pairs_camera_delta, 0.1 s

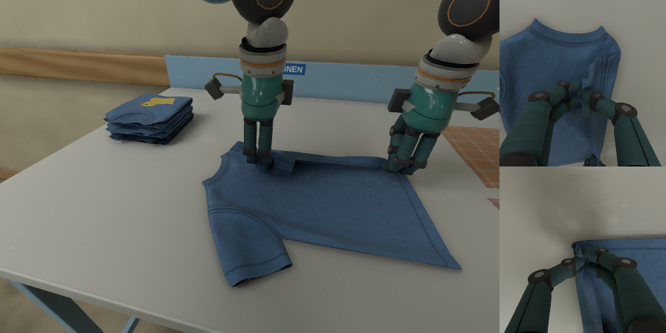R 259 -7 406, 4 72 69, -23 68 -69, 0, tips 0 -5 142, 12 7 144, -12 8 144. L 22 -23 401, 3 72 69, 24 -68 70, 0, tips 0 5 142, 12 -8 144, -12 -5 144. Base. Head 14 35. Camera 1055, 0 -81 -58

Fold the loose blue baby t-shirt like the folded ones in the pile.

R: position x=-1 y=+1 z=-1 rotation rx=-0.1 ry=+0.0 rz=+0.1 grip=+1 thumb thumb_x=+0 thumb_y=+23 thumb_z=-15 index index_x=+0 index_y=-21 index_z=-11 middle middle_x=+0 middle_y=-20 middle_z=-10 | L: position x=+0 y=+5 z=+1 rotation rx=-0.1 ry=+0.0 rz=+0.0 thumb thumb_x=+0 thumb_y=-24 thumb_z=-16 index index_x=+0 index_y=+22 index_z=-11 middle middle_x=+0 middle_y=+19 middle_z=-10 | base forward=+0 left=+0 turn_left=+0.0
